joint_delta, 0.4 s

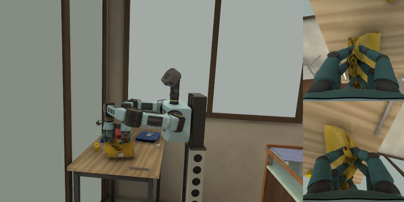R joints 92 -1 -84 89 92 -96 -5, 372 100 937, 0 0 -100, -9 100 0, 2, tips 18 -20 129, 19 -2 129, -19 6 132, -19 -11 132. L joints 102 28 -96 93 -80 89 -43, 481 81 936, 0 0 -100, -29 -96 0, 1, tips 19 17 129, 19 0 130, -19 -5 132, -19 10 132. Torso joints 622. Base. Camera 309 1558 1450, -6 -99 -16, -100 6 4

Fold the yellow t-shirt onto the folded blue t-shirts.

R509499509497509491500498t500522490i500470475m500463471r500539472 L510499504496509509497499t500477489i500532473m500537470r500460471 T539 B500500500
